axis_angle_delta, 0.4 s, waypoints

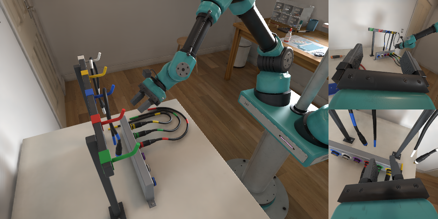R 769 -89 197, 85 27 -45, 42 -86 29, 32. L 348 405 339, 85 -46 28, -47 -88 0, 94. Camera 864 480 665, -25 -72 -65, -94 33 1

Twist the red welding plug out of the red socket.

right position: -1.3 2.8 -4.8; rotation: 0.74 0.49 -0.45 25.4
left position: 0.0 0.0 0.0
